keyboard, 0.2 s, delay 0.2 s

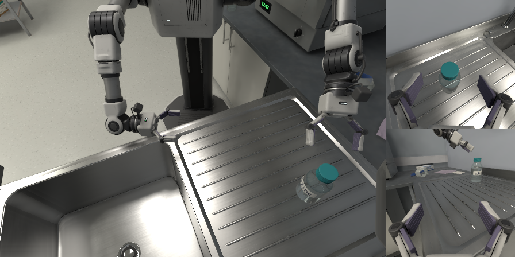R -87 597 451, 100 0 -10, -10 1 -100, 96. L 317 489 280, -15 57 -81, -98 0 18, 96. Camera 685, -5 81 59, 100 6 0

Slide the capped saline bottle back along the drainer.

esc
